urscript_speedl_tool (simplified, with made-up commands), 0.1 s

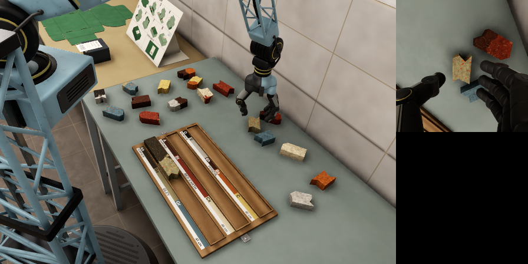R 257 806 977, 4 100 -1, 99 -4 -10, 62, tips 0 -44 176, 30 41 178, 0 42 178, -30 41 178. Base. Camera 889, 3 69 73, 100 -4 0

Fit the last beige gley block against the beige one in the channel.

speedl(in_tool([0.000, 0.000, 0.000, 0.00, 0.00, 0.00]), a=5)
rq_move(149)
set_thumb([0.000, 0.000, 0.000])
set_index([0.000, 0.000, 0.000])
set_middle([0.000, 0.000, 0.000])
set_ring([0.000, 0.000, 0.000])
set_base([0.000, 0.000, 0.00])
